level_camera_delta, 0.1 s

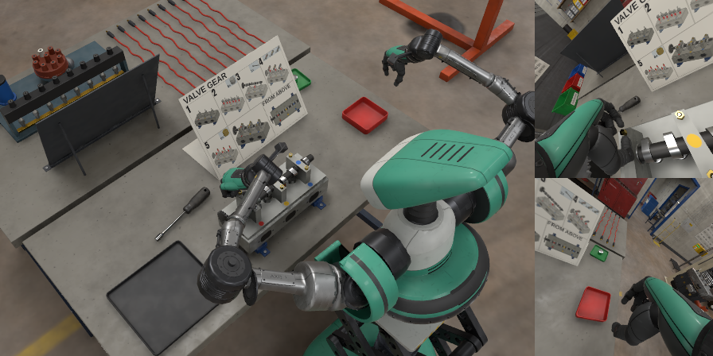R 364 1153 1266, 0 100 -1, -43 1 90, 22, tips 15 21 124, 16 72 125, 6 44 74, -10 40 66, -21 39 60. L -100 1248 892, 1 100 -1, 85 -1 -53, 7, tips 18 -31 106, 18 -63 108, 6 -43 73, -10 -40 65, -22 -40 58. Base. Camera 1404, -1 80 61, 100 2 0

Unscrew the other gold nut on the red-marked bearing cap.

R500500500500500500500t500500500i500500500m500500500r500500500l500500500 L499500501501553499499t500500500i500500500m500500501r500500501l501500501 B500500500
